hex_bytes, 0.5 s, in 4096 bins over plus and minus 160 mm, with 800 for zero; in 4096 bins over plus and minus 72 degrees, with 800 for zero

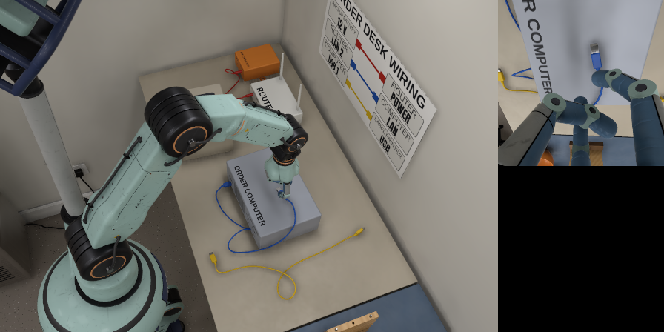R 93 1133 692, -4 100 1, 98 4 -17, 33, tips 0 28 102, 20 11 147, -20 11 147. Base. Camera 1308, 1 83 56, 100 -1 0

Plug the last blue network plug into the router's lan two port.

7F39417F29598B6C05C4B800800800800800800800800800800800800
